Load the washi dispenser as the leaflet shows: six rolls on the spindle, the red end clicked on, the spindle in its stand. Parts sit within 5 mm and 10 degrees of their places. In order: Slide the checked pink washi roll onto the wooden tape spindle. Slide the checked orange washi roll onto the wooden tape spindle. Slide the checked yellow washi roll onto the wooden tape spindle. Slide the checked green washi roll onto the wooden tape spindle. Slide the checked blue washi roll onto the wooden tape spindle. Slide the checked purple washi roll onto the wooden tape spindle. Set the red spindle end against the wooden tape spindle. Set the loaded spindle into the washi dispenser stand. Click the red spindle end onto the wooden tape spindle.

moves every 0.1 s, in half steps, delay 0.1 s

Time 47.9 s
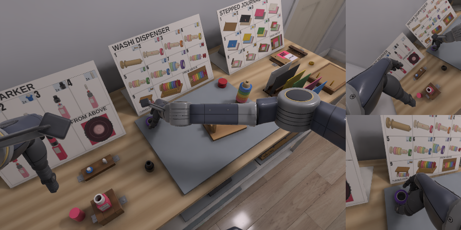C551 R474655370450587502503500600037t515510624i515582626m506543574r490540566l479539560e576600331 L440584293501600500533499406096t515512623i521394624m504394625r487393622l472396602e446582209

R503520503t500505500i500495500
R504516500t500504500i500495500
R504508498t500504500i500494500
Ri500494500
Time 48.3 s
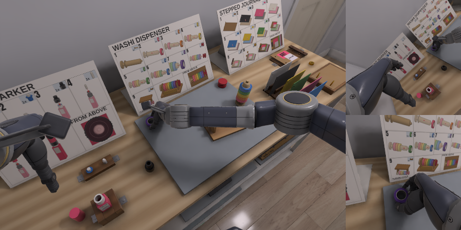C551 R474659370450587502503500600028t515516624i515576626m506543574r490540566l479539560e576602330 L440584293501600500533499406096t515512623i521394624m504394625r487393622l472396602e446582209

Rt500499500i500499500
Rt500506499i500493498r500500499l500500499
R504496498t500513498i501487497m500500497r500500497l500500498
R504490498t501519497i502483496l501500497
R504472500m500500497r500500497
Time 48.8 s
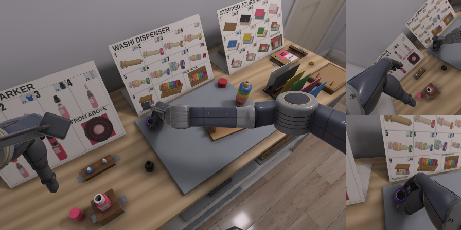C551 R474659370450587502503500600026t515517624i515573625m507543573r490540565l479539559e576602330 L440584293501600500533499406096t515512623i521394624m504394625r487393622l472396602e446582209

R513458501i502483497m500500497r500500497l501501497
R545450509i502483496m500500497e546480532
R580446518m500500497r500500497l500500498e579480547
R602452524m500500497r500500497l500500498e598486545
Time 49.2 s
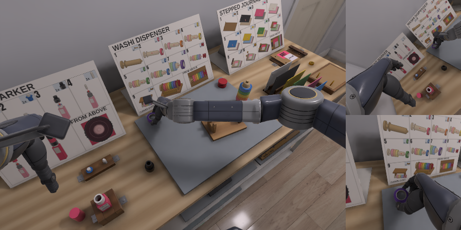C551 R478651371450587502503500600025t515518624i515572625m507544569r490540561l480540555e581599334 L440584293501600500533499406096t515512623i521394624m504394625r487393622l472396602e446582209

R611460525e606492535
R612462524t501518496m500500497r500501497l500501498e607492526
R612462524e609492516
R613462526e605490507
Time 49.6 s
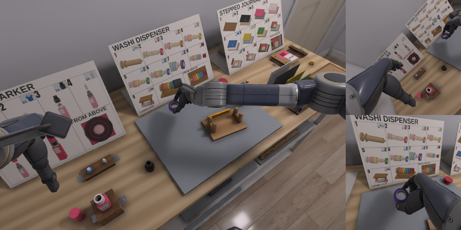C551 R501642377450586502503499600025t515518624i515572625m507544566r491540558l479540553e605597343 L440584293501600500533499406096t515512623i521394624m504394625r487393622l472396602e446582209

R611462526m500501498r499501499l500501499e604488499
R611464526e601486492
R613462526e600486484
R613462526r500501499l500501499e596486476
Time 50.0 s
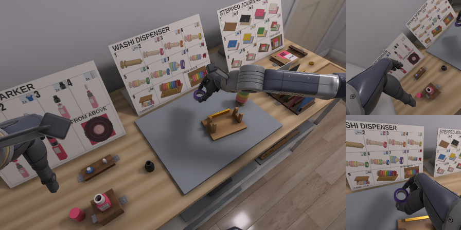C551 R525634384450586502503499600025t515519624i515572625m507544563r490542557l479541552e628594343 L440584293501600500533499406096t515512623i521394624m504394625r487393622l472396602e446582208

R611462525e592480471
R611462525e585480466
R609464525e579482462
R604472525e570488459
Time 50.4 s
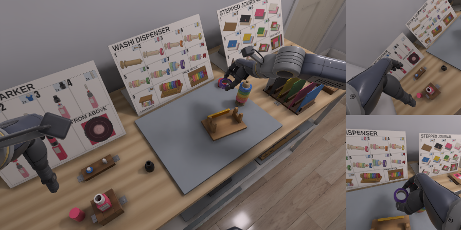C551 R549626390450586502503500600025t515519624i515572625m507545563r490542556l478542551e649590337 L440584293501600500533499406096t515512623i521394624m504394625r487393622l472396602e446582209

R594482521e557496460
R559504512
R526526504
R506522499
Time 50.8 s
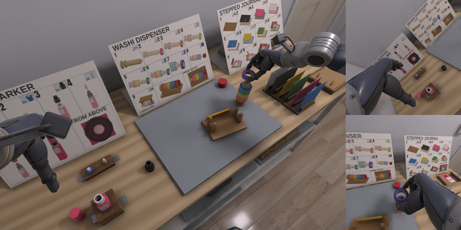C551 R568622394450586502503500600025t515519624i515572625m507545563r490542556l478542551e662590328 L440583293501600500533500406096t515512623i521394624m504394625r487393622l472396602e446582209

hold
hold
R502498499
hold
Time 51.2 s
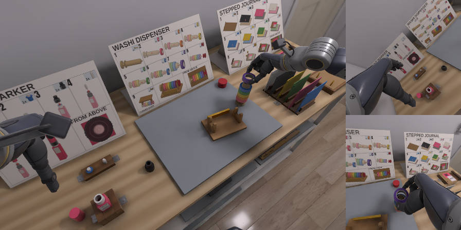C551 R569625394450587502503500600025t515519624i515572625m507545563r490542556l478542551e662591328 L440584293501600500533499406096t515512623i521394624m504394625r487393622l472396602e446582209

hold
hold
hold
R500510500502500499500
R500520500504500498500
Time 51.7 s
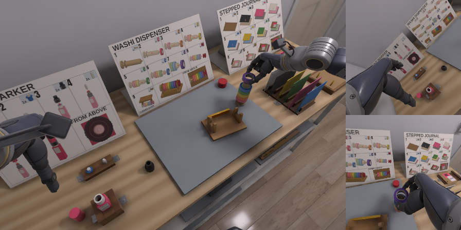C551 R569626395450587502503500600025t515519624i515572625m507545563r490542556l478542551e662591328 L440584293501600500533499406096t515512623i521394624m504394625r487393622l472396602e446582209

R499524498504500498500
R501524497
R501522497e499508498
R502520499
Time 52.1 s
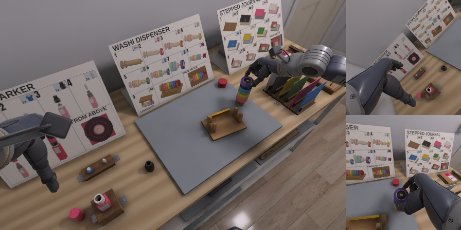C551 R569631395451587504503498600025t515519624i515572625m507545563r490542556l478542551e662595327 L440584293501600500533499406096t515512623i521394624m504394625r487393622l472396602e446582209

R502512499
hold
hold
Rt502518497r500501500
